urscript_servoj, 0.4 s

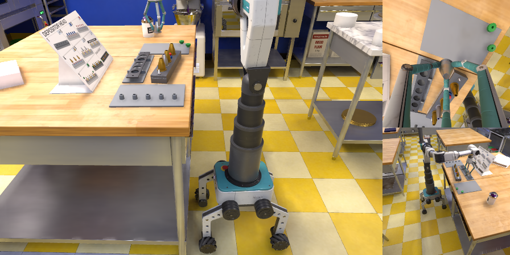R joints -15 103 18 91 -78 90 18, 442 -519 1046, 0 0 -100, -97 23 0, 30, tips 0 -22 198, 19 11 199, -18 11 199. Torso joints 360. Base. Camera 306 1061 1438, -2 -83 -56, -100 4 -2
servoj([-0.2613, 1.8002, 0.3098, 1.5845, -1.3624, 1.5711, 0.3179])
rq_move(211)
set_thumb([0.000, -0.022, 0.198])
set_index([0.019, 0.011, 0.199])
set_middle([-0.018, 0.011, 0.199])
set_torso([0.360])
set_base([0.000, 0.000, 0.0000])

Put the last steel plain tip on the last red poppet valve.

servoj([-0.2163, 1.8021, 0.3224, 1.9119, -1.3408, 1.5592, 0.6397])
rq_move(233)
set_thumb([0.000, -0.011, 0.195])
set_index([0.001, 0.001, 0.193])
set_middle([-0.002, 0.002, 0.193])
set_base([0.000, 0.000, -0.0001])
